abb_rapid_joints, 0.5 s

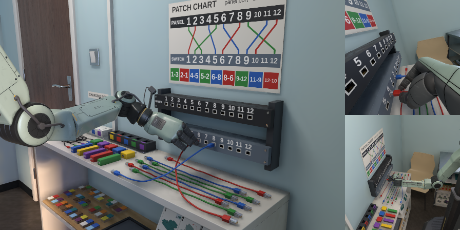R joints -86 22 74 -57 -76 139, 317 634 122, 39 68 -62, 87 -49 1, 0, tips 11 47 147, 21 70 152, 8 52 85, -13 49 76. Torso joints 700. Base. Camera 698 -254 411, -45 87 -20, 89 46 0
MoveAbsJ [-86.2,22.0,73.6,-57.3,-75.5,138.6], vmax, fine, tool0;
g_MoveTo 0.0;
Set_thumb [11.2,47.2,146.6];
Set_index [21.1,69.9,152.1];
Set_middle [8.0,52.2,84.9];
Set_ring [-13.3,49.1,75.6];
Set_torso [700.4];
Set_base [0.0,0.0,0.0];

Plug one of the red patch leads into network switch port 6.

MoveAbsJ [-87.1,22.8,71.5,-58.8,-78.5,143.1], vmax, fine, tool0;
g_MoveTo 10.4;
Set_thumb [19.8,36.2,148.4];
Set_index [20.2,76.3,149.8];
Set_middle [8.0,52.3,89.7];
Set_ring [-13.3,48.4,79.4];
Set_base [0.0,0.0,0.1];
